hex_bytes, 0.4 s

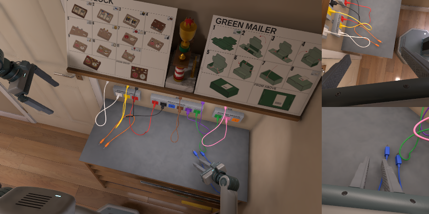R 264 1242 396, -38 71 60, 84 0 54, 30. L -418 796 524, 43 90 3, 8 0 -100, 128. Base. Camera 1285, 4 85 52, 100 -4 0

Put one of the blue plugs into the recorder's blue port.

9168A080B7CA7F783AC46800800800800800800000800800800
